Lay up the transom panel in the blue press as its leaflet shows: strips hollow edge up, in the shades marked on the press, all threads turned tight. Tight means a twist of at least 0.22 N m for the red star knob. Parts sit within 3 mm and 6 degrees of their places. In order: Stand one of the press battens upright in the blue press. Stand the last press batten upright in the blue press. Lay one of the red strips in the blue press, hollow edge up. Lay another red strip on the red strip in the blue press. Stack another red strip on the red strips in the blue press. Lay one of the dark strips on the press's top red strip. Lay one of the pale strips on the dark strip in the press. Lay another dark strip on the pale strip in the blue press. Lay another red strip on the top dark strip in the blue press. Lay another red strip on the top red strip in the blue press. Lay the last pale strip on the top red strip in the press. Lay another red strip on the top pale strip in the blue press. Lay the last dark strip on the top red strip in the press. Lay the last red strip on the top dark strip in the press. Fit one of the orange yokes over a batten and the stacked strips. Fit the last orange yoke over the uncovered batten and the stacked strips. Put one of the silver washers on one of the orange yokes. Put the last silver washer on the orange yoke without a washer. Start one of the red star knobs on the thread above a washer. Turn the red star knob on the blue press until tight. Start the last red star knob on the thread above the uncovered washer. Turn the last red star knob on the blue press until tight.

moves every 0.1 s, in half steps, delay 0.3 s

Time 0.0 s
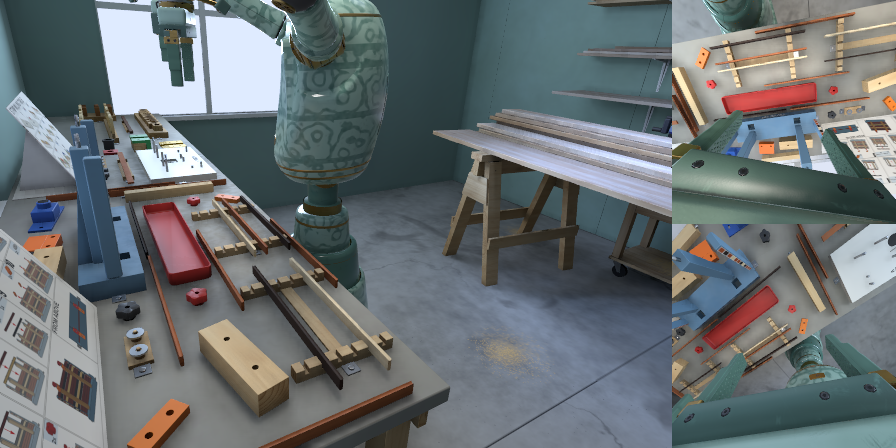C523 R397513534500600500488500599110e407463606 L425520469499600500514500401110e484477428

hold
R503500500
R505500497497500498500
R511502493493498492500 L502498501
R517506488489496489500e493512509 L502498501
R524506483484496482500e490516513
R533506477480496477500e487522513
R539502472474496472500e484530518
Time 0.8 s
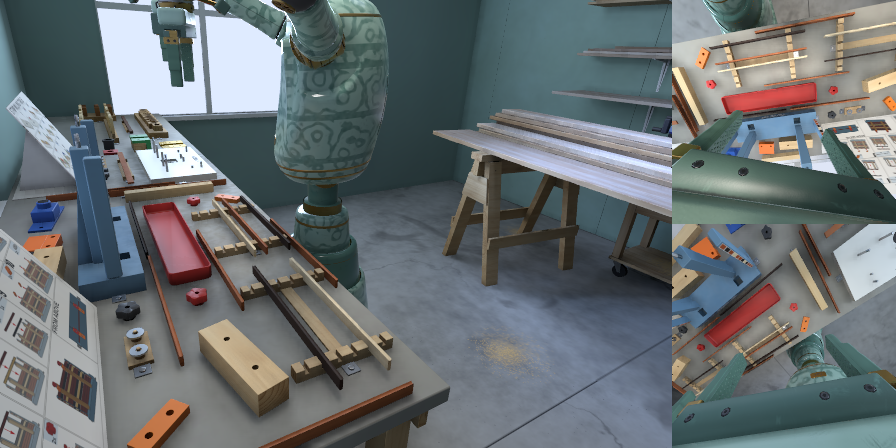C523 R398513534502600498487502599110e406464606 L425520469499600500514500401110e484477428

R543496468469498468500e481538524
R548488464464500462500e480542525
R551476461458504457500e479548530
R551460461454508451500e480556532
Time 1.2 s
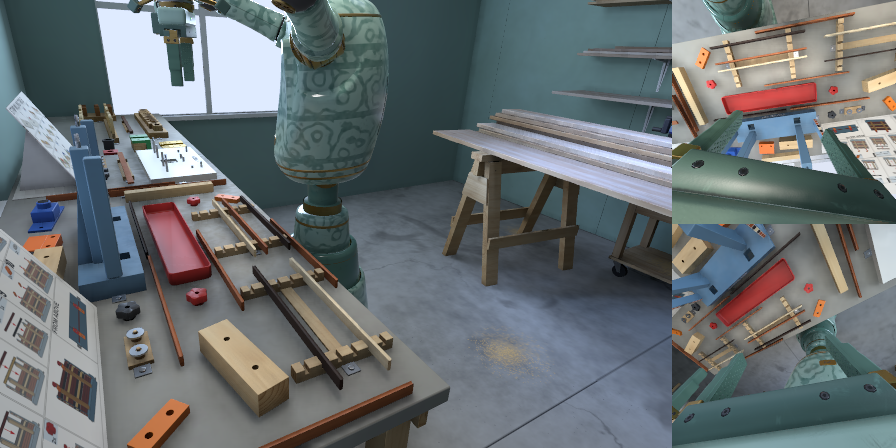C523 R404515529518597484486519597110e404468609 L425520469499600500514500401110e484477428

R546446465454510446500e482562536
R536428467450516441500e485564539
R518412474448522434500e487572543
R497400485450528428500e491576547
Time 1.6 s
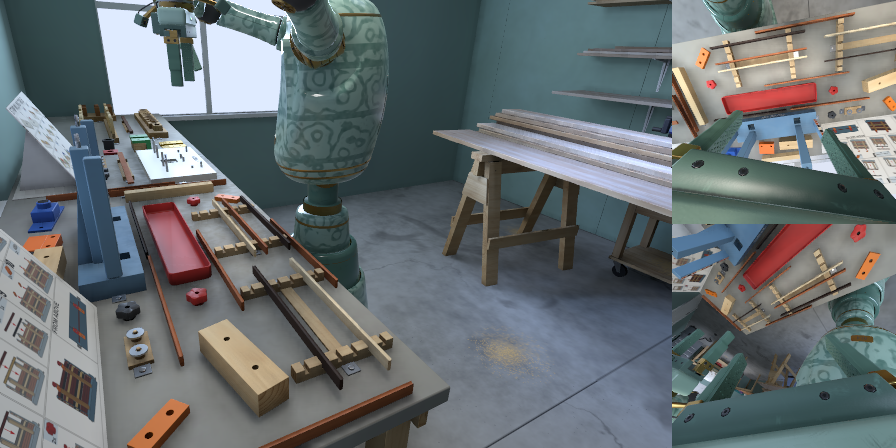C523 R415510521544579458498548588110e400478615 L425520469499600500514500401110e484477428

R470396497452532422500e496584548
R440392512455536419500e503584551
R409400528458542411500e510590556
R383420546464544406500e517588556
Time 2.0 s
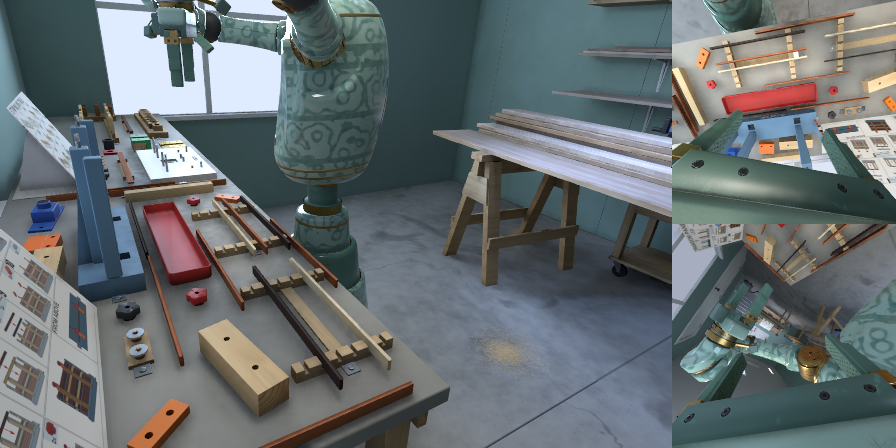C523 R419493515562533429538567564110e397492623 L425520469499600500514500401110e484477428

R358448561469546400500e524590557
R341480576475546399500e531586557
R334520589482546397500e538584558
R338562599490542393500
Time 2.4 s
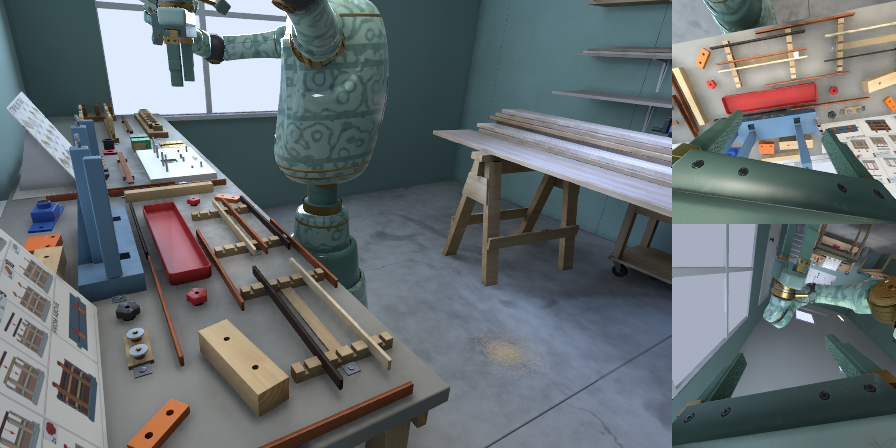C523 R401473520540476412587540528110e398509634 L425520469499600500514500401110e484477428

R353604606495538392500
R379636609503536396500e557566560
R405662608512536397500e558554558
R436676605521532405500e556540554
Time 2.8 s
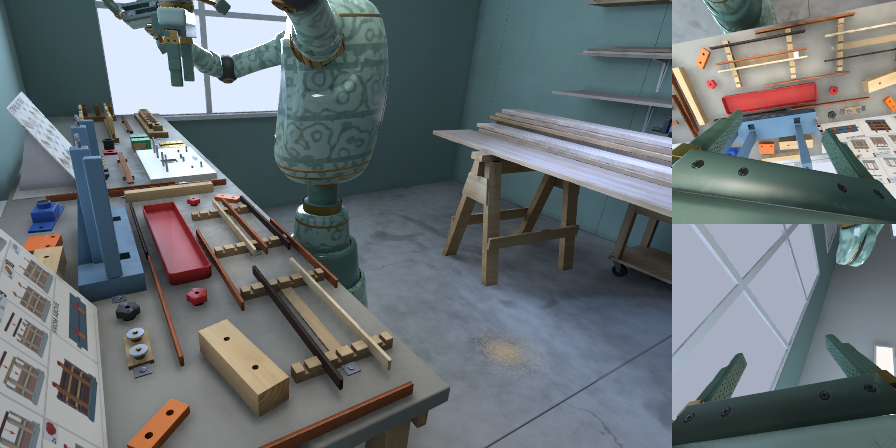C523 R368476537482456412595469496110e406525647 L425520469499600500514500401110e484477428

R466674605528528415500e552526551
R494670605533522422500e549516548
R521664606536518424500e546508549
R548654604538512428500e544502545
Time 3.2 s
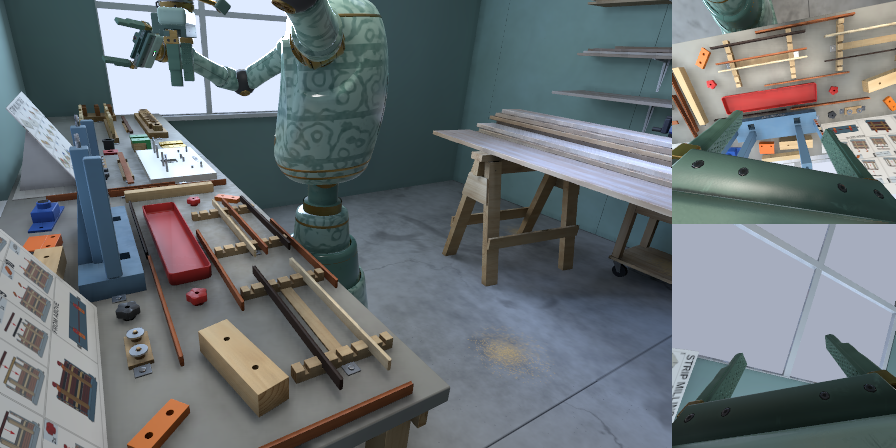C523 R347508559440493420547416472110e418536660 L425520469499600500514500401110e484477428

R568638601539506434500e541498542
R583620601539502437500e539494541
R596600598538496441500e537492537
R600582596538492446500e536490536
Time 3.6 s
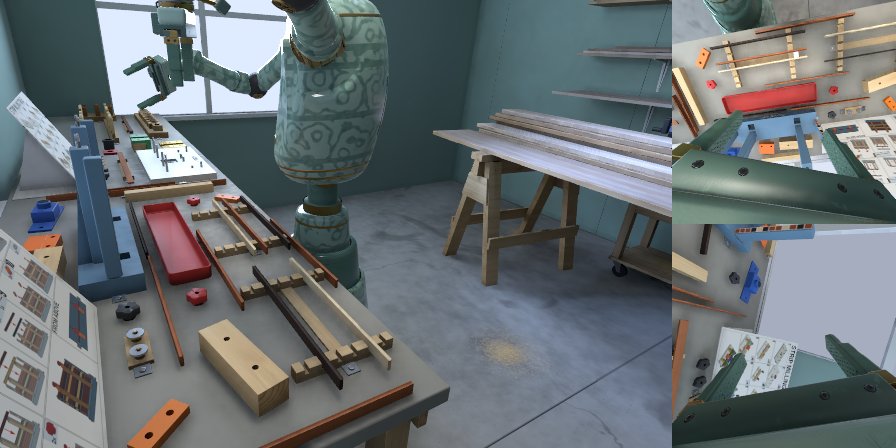C523 R350542581440545434495415447110e428538670 L425520469499600500514500401110e484477428

R602566593535490452500e534486534
R601550589533488455500e531486529
R594534584531484461500e526484525
R588524579528482464500e523484523
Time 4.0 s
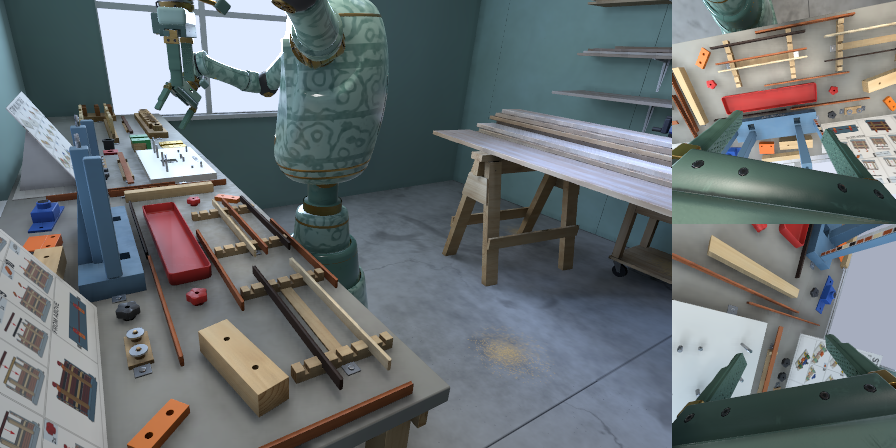C523 R369564602468581451465442427110e436537679 L425520469499600500514500401110e484477428

R580516573527482468500e520484520
R571508568524482473500e519484518
R563502562521482476500e518486516
R554498555519484479500e515486514
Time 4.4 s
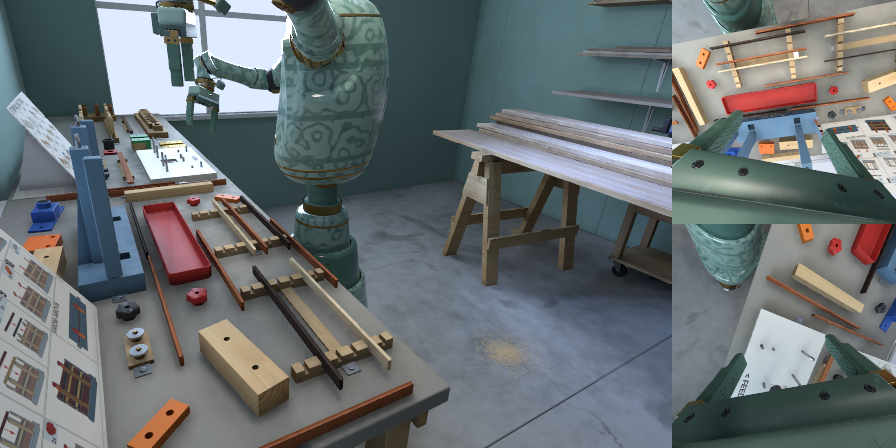C523 R388572620497595468461470413110e443534685 L425520469499600500514500401110e484477428

R541496548515486484500e511486511
R533496539511486486500e510488510
R528496532509488489500e507490508
R521496524509492492500e505492507
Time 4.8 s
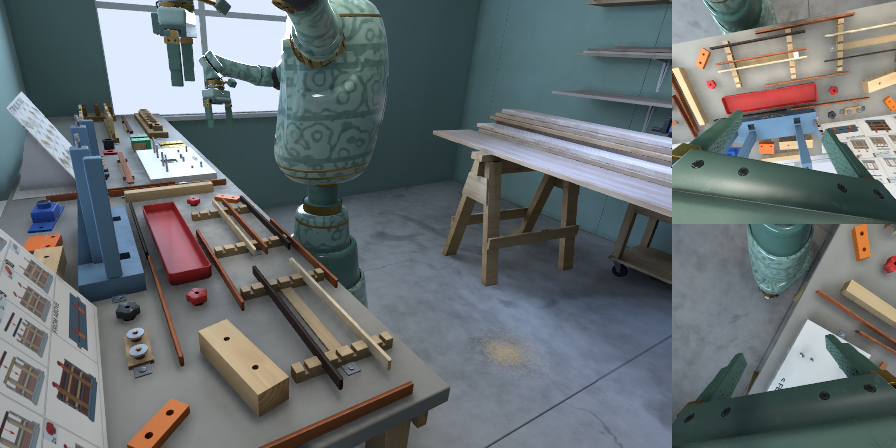C523 R402572633516597484468490406110e447531688 L425520469499600500514500401110e484477428

R514496518507494495500e503498502
R507498511e502498501
R505500504501498498500
hold
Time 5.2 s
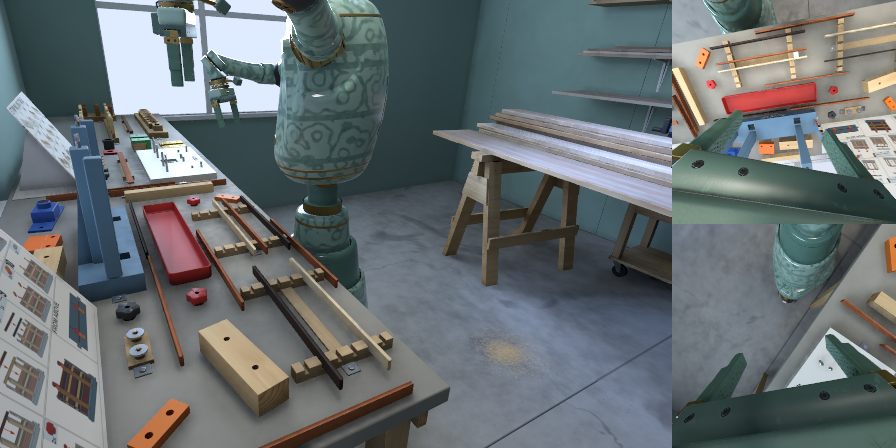C523 R407572640524597492476498403110e449528690 L425520469499600500514500401110e484477428

hold
hold
B497504506
B492511517
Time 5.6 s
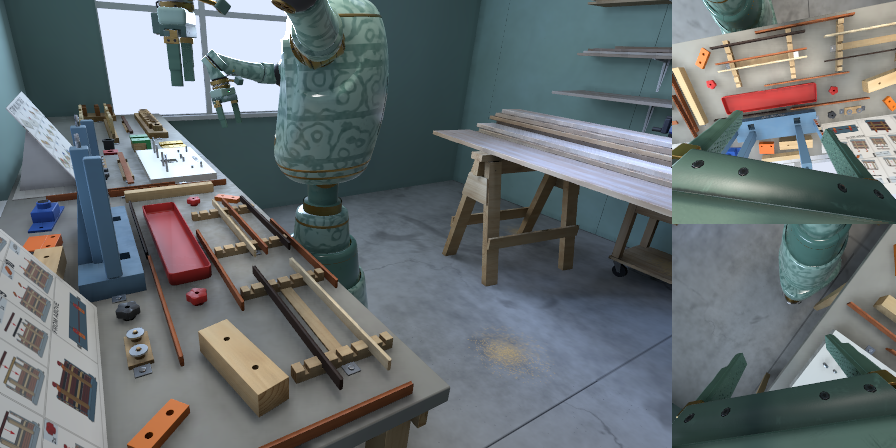C523 R408571641525597494478500402110e449528691 L425520469499600500514500401110e484477428

B487518529
B482524539
B478529548
B475533554
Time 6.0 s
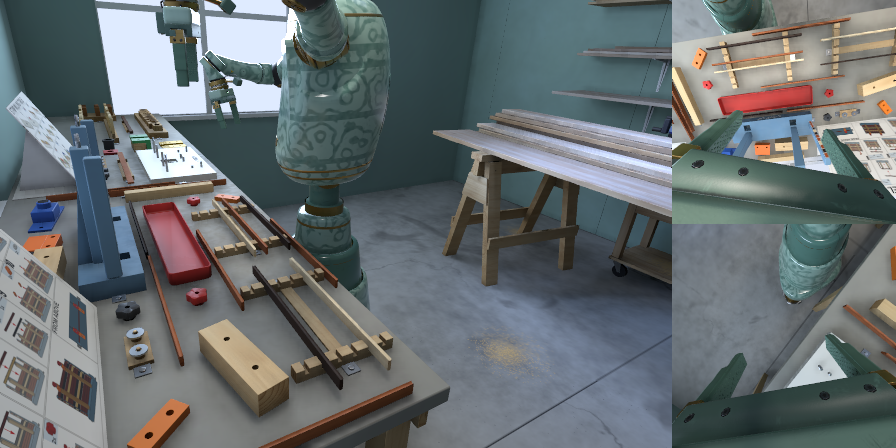C523 R408572636526596495481500402110e448528688 L430520464500600500517500401110e488477426

B473535557
B473535557
B475533554
R499500502 B477530549
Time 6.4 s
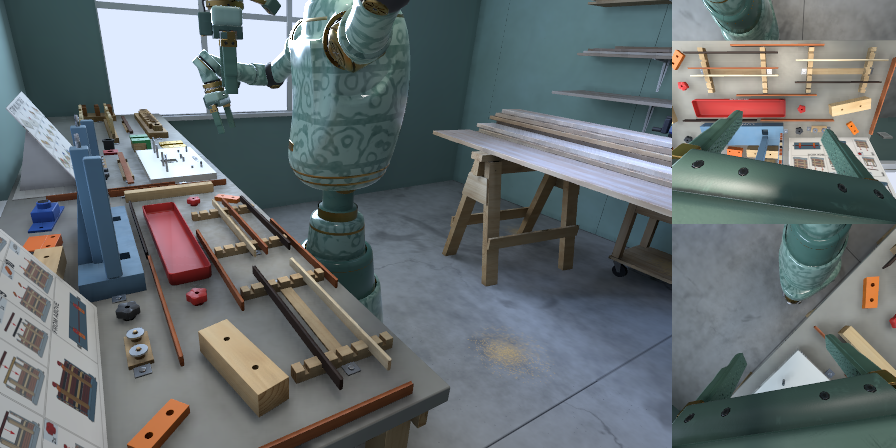C523 R410572612526597499495500400110e443528670 L456520445500600500531500405110e517477416

B481525541
B487518530
B492512518
B498507509
